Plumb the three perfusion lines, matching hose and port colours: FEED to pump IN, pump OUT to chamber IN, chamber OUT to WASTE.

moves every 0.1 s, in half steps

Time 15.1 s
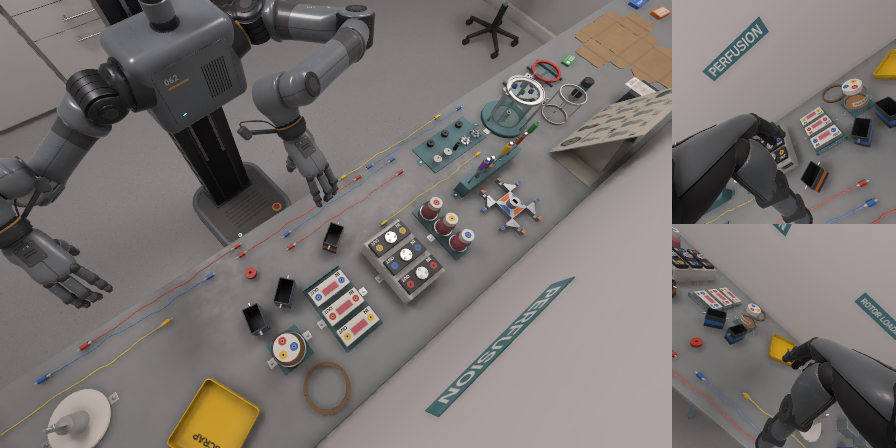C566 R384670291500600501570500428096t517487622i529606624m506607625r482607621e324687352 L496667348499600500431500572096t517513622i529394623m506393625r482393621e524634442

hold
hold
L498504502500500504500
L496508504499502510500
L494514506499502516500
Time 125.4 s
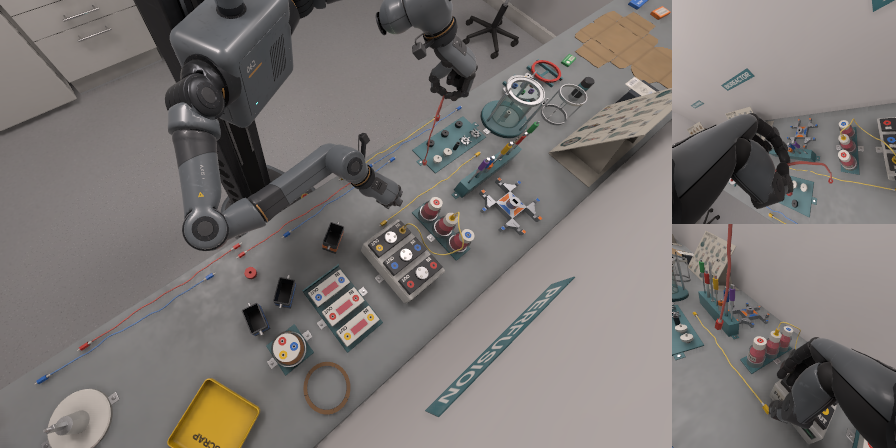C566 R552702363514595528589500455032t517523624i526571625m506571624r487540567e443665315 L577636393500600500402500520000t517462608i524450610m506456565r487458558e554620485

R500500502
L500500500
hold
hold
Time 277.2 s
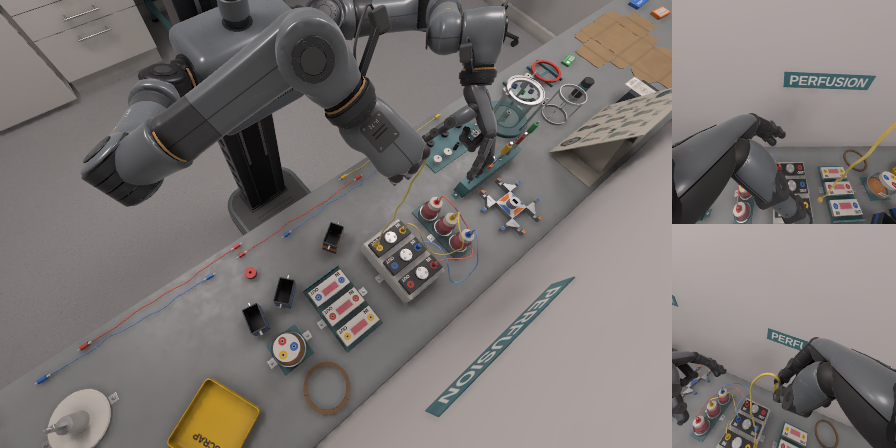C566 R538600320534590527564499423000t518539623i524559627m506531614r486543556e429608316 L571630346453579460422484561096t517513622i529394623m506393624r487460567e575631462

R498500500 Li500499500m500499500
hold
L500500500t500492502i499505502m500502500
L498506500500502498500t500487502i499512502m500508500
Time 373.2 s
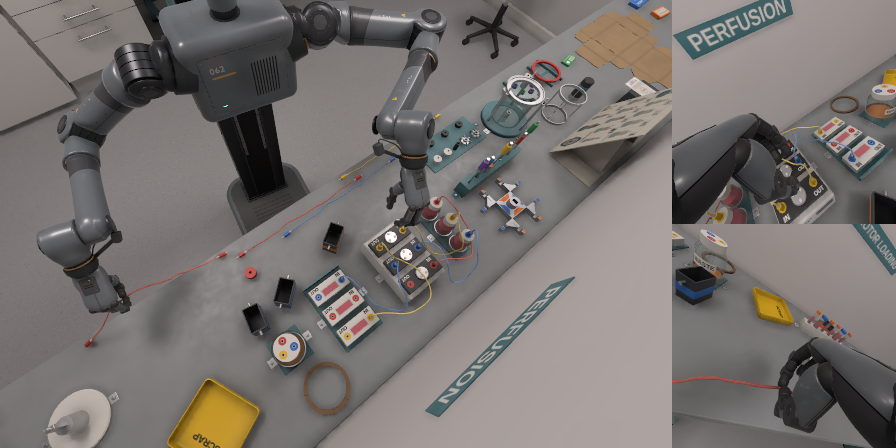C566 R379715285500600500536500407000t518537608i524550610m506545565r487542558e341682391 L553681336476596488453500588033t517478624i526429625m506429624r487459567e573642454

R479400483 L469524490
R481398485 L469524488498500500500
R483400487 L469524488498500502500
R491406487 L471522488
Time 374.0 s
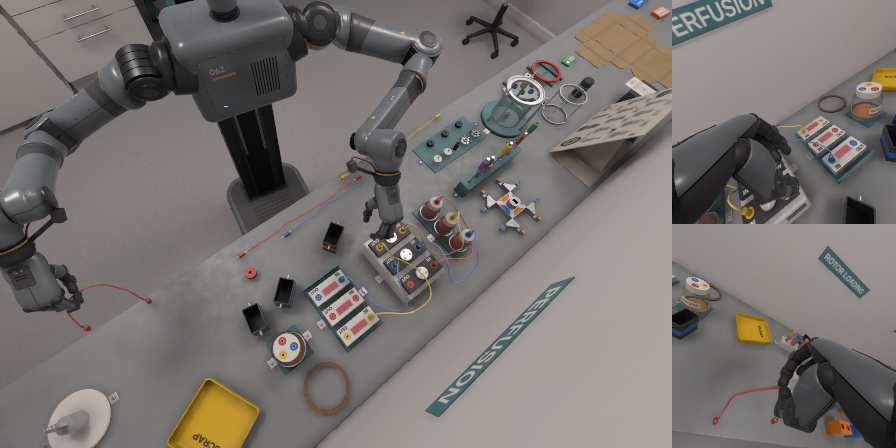C566 R379676280500600500535500406000t518537608i524550610m506545565r487542558e338668376 L539692331475596487453500588033t517478624i526429625m506429624r487459567e572651445

R570454502500504500500 L468522496
R584460503500504500500 L468522500
R592466502500504500500 L468520504
R594468502e513448453 L468518506
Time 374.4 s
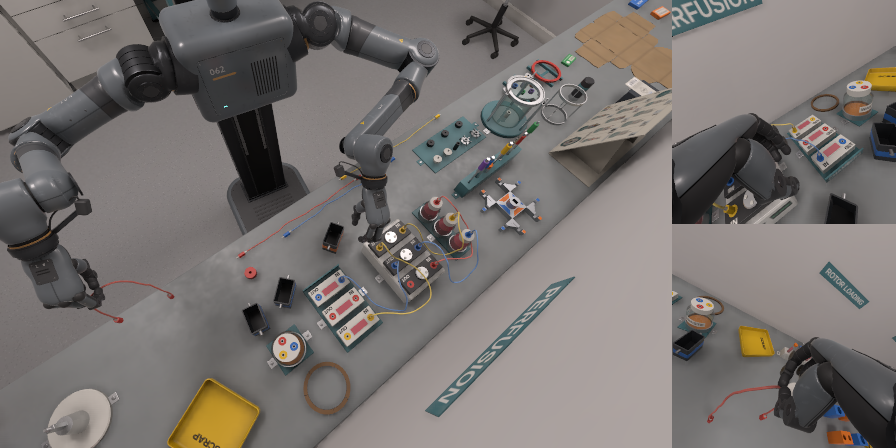C566 R397667280500600500533501406000t518537608i524550610m506545565r487542558e340660366 L532697331474596486453500588033t517478624i526429625m506429624r487459567e571655443

R596470502500502498500 L469518508500500502500
R598470502500504498500 L469516510
R598470506 L473514510
R593470512498502498500 L482510507
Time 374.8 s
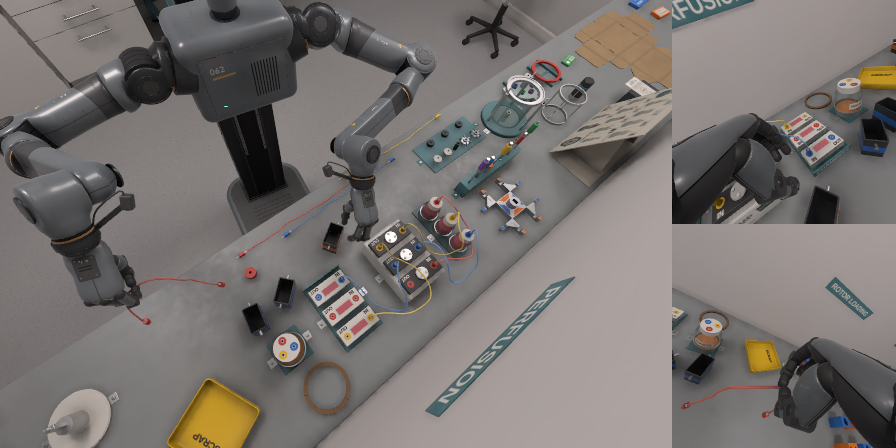C566 R418660281499600501531501405000t518537608i524550610m506545565r487542558e344647356 L525700333473595486453500588033t517478624i526429625m506429624r487459567e570659442

R593470518498502498500 L486508505
R593468524500502498500 L488506503
R588464529500504498500
R584460533 L498502502
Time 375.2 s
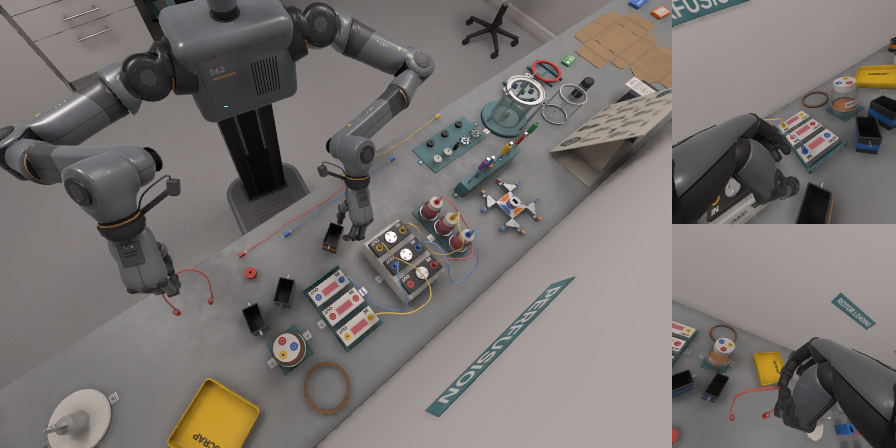C566 R438653286500600501528501404000t518537608i524550610m506545565r487542558e355642344 L523702333473595486453500588033t517478624i526429625m506429624r487459567e570660442

R582454539500502498500 L500500502
R578450543500502498500
R578448541e566462462 Le500498500
R578450539500502500500e558438471
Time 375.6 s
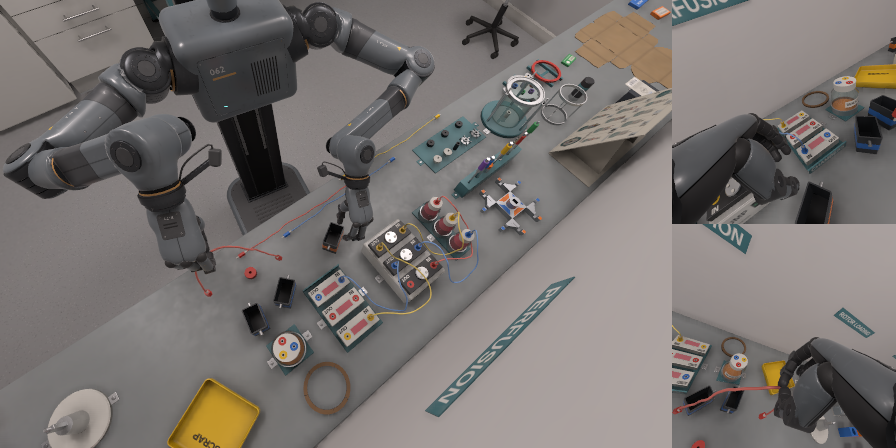C566 R456642294500600501527501404000t518537608i524550610m506545565r487542558e370638333 L523702334473595486453500588033t517478624i526429625m506429624r487459567e570660442

R578456537500504498500e557428479
R582464533500504498500e561432484
R585474527e569450484
R585486523500502498500e569460488
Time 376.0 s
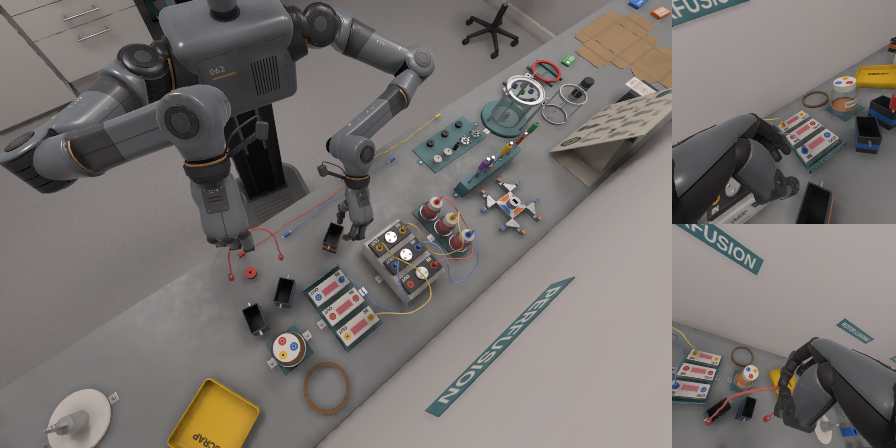C566 R474635302500600501524501403000t518537608i524550610m506545565r487542558e384624329 L523702334473595486453500588033t517478624i526429625m506429624r487459567e570660442

R577496519e565470492
R565502516498502498500e558484494 L500500500
R551508513
R538508508500502500500
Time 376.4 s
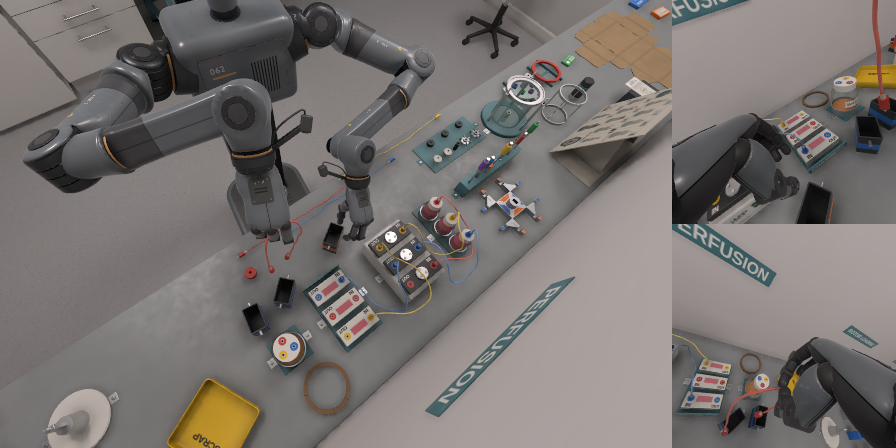C566 R489635305500600500522500403000t518537608i524550610m506545565r487542558e397620327 L523702334473595486453500588033t517478624i526429625m506429624r487459567e570660442

R526506506
R516506503
R506504502
hold
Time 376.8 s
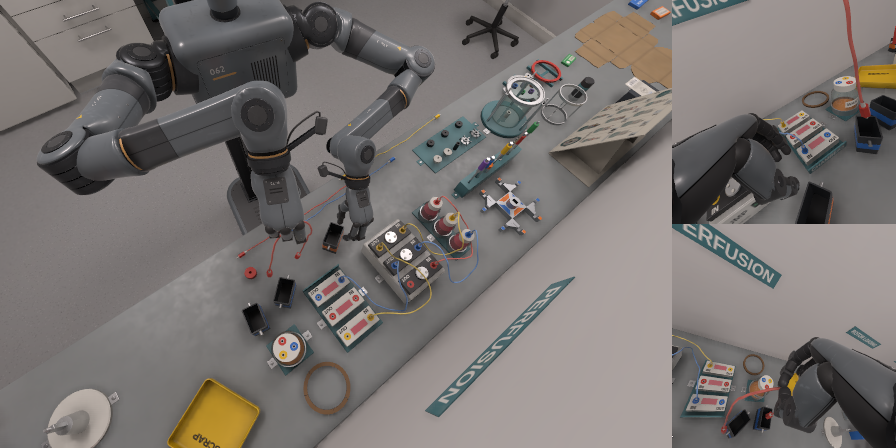C566 R493636306500600501522501402000t518537608i524550610m506545565r487542558e401620327 L523702334473595486453500588033t517478624i526429625m506429624r487459567e570660442

hold
hold
hold
hold
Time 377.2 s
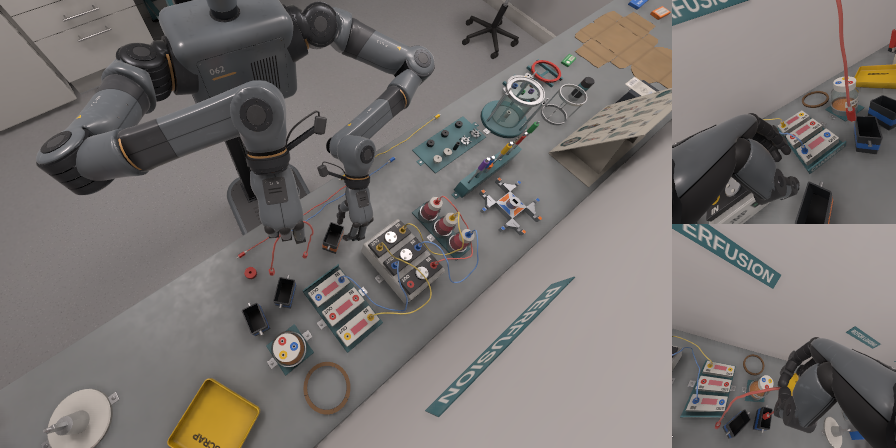C566 R493636306500600501522501402000t518537608i524550610m506545565r487542558e401620327 L523702334473595486453500588033t517478624i526429625m506429624r487459567e570660442

hold
hold
hold
hold
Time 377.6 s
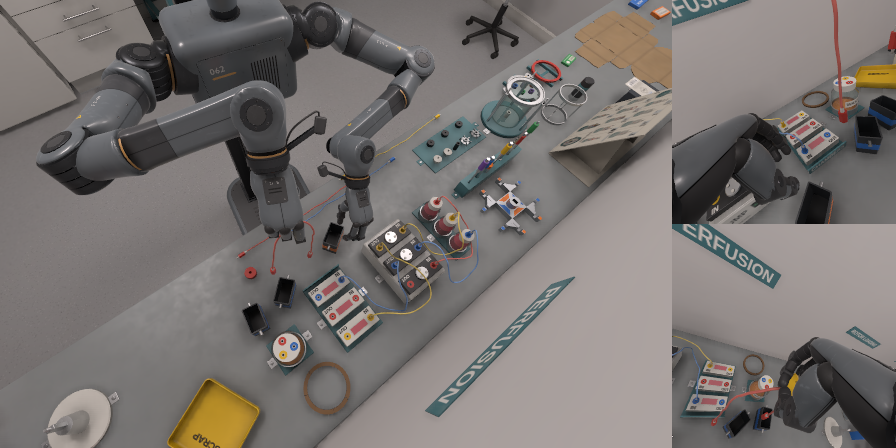C566 R493636306500600501522501402000t518537608i524550610m506545565r487542558e401620327 L523702334473595486453500588033t517478624i526429625m506429624r487459567e570660442

hold
hold
hold
hold
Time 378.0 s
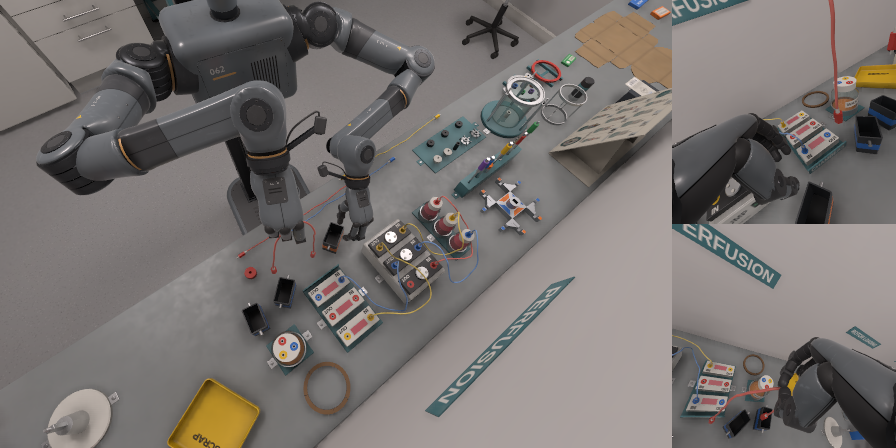C566 R493636306500600501522501402000t518537608i524550610m506545565r487542558e401620327 L523702334473595486453500588033t517478624i526429625m506429624r487459567e570660442

hold
hold
hold
hold
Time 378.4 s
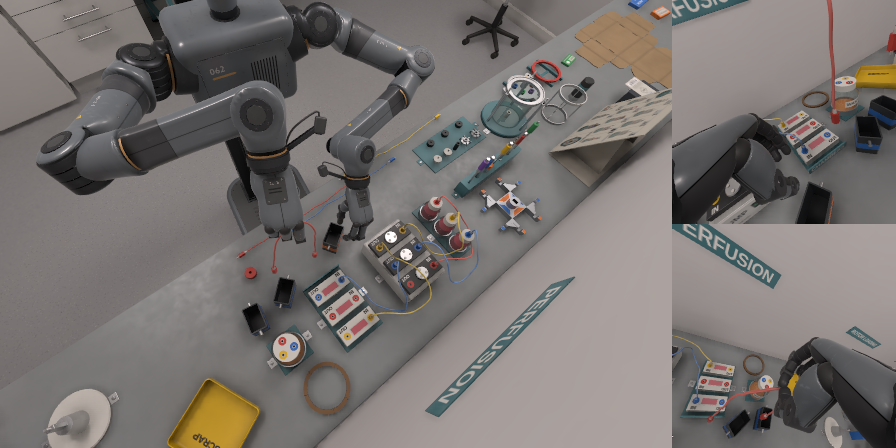C566 R493636306500600501522501402000t518537608i524550610m506545565r487542558e401620327 L523702334473595486453500588033t517478624i526429625m506429624r487459567e570660442

hold
hold
hold
hold
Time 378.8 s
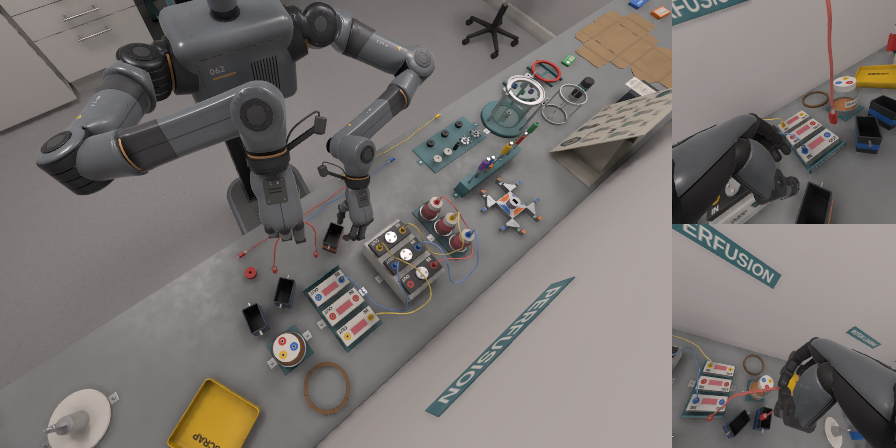C566 R493636306500600501522501402000t518537608i524550610m506545565r487542558e401620327 L523702334473595486453500588033t517478624i526429625m506429624r487459567e570660442

hold
hold
hold
hold
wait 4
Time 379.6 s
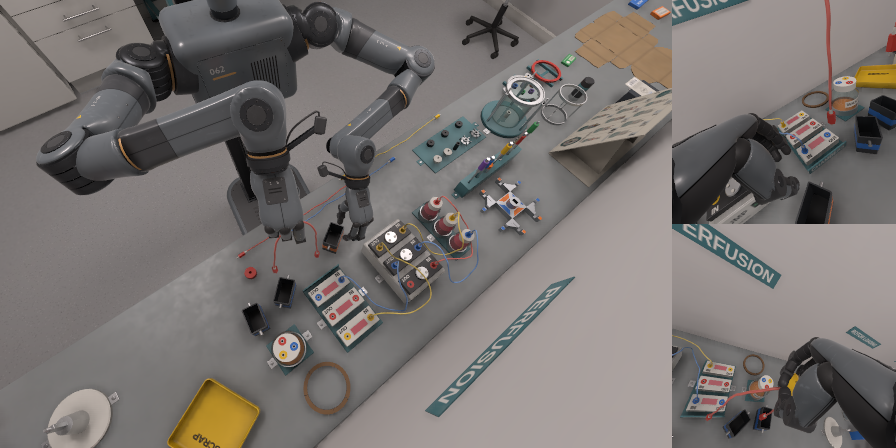C566 R493636306500600501522501402000t518537608i524550610m506545565r487542558e401620327 L523702334473595486453500588033t517478624i526429625m506429624r487459567e570660442

hold
L493498490498500502500
L483494475496500504500
L471490456496500508500
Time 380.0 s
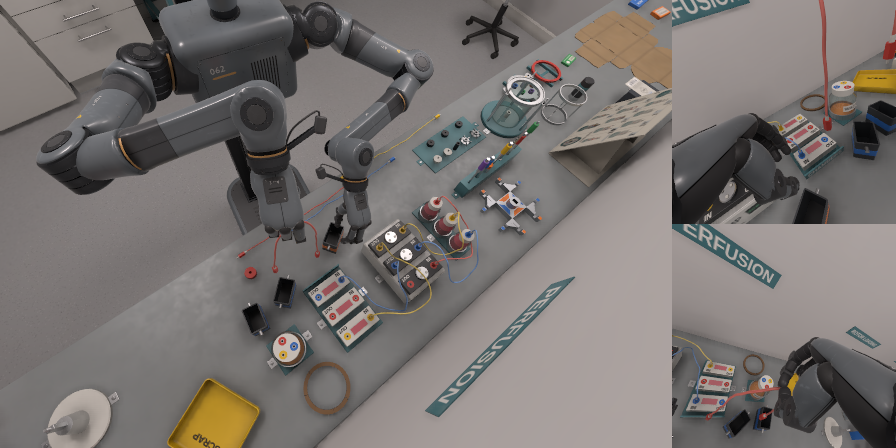C566 R493636306500600500522500402000t518537608i524550610m506545565r487542558e401620327 L520701330471594484453500588033t517478624i526429625m506429624r487459567e569661440

L460488439493500510500e483516443
L456488439493500510500
L457488447494500508500
L462490462
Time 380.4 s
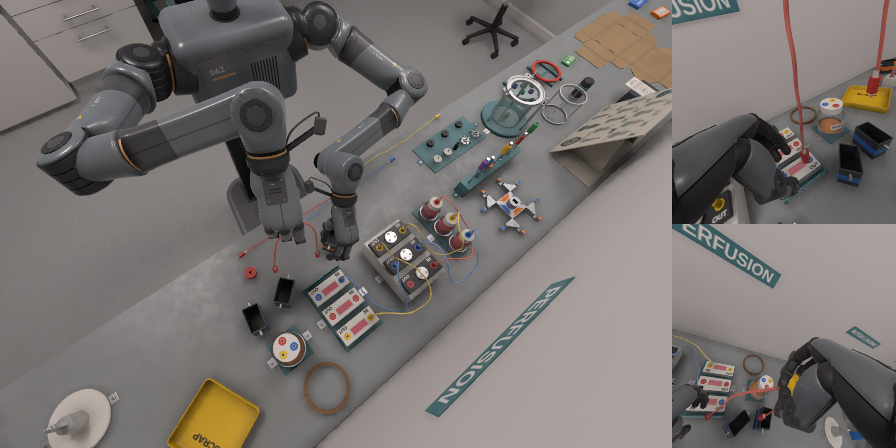C566 R493636306500600501522501402000t518537608i524550610m506545565r487542558e401620327 L511698317465592481453501588033t517478624i526429625m506429624r487459567e565665428

L467494476498500502500
L477496487
L484498493
hold
